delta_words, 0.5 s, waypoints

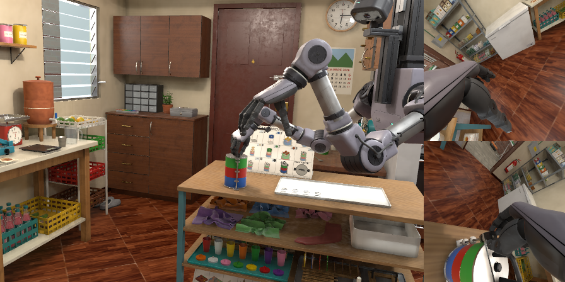R 148 389 1841, -16 97 19, -74 1 -67, 18, tips 15 31 124, 22 64 125, 5 64 124, -11 40 63, -27 38 57. L 145 143 972, 0 100 0, 100 0 1, 96, tips 15 12 123, 26 -105 124, 5 -106 125, -16 -106 122, -40 -102 103. Base. Camera 1357, 1 18 98, 100 -4 0

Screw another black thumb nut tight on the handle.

R left 4 near 1 cw 67 close 15t504527489i499486495m500486494r500501495l500500497 L right 0 tipaway 0 B500500500
